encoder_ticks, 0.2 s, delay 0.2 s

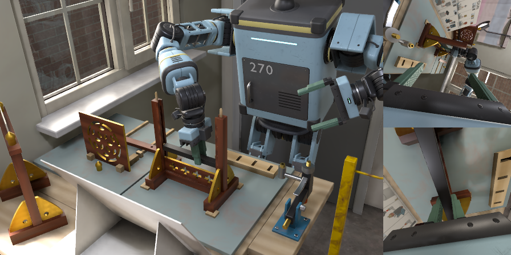R joints 113 12 -116 71 -66 65 143, 541 -44 141, 0 14 -99, -100 1 0, 21. L joints 57 87 -41 128 -49 37 -135, 392 234 313, 38 -83 -40, 16 -37 92, 110. Torso joints 502. Base. Camera 1386 527 824, -71 -50 -49, -56 83 -5
3332,2181,723,2861,1300,2791,3675,21,2692,3037,1577,3509,1486,2469,513,110,502,0,0,2048

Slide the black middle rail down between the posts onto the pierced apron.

3312,2172,695,2855,1295,2752,3673,0,2694,3039,1579,3510,1488,2469,513,110,501,0,0,2048
